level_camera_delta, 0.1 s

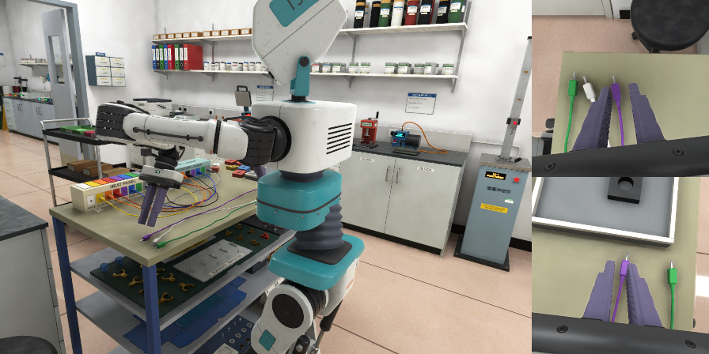R -1 419 1440, 28 87 42, 83 0 -56, 17. L -343 419 908, -21 87 -45, -91 -1 41, 25. Base. Camera 471, 1 28 96, 100 -4 0

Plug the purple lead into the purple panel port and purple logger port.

R510505501500508500500 L506505494501491499500 B500500500
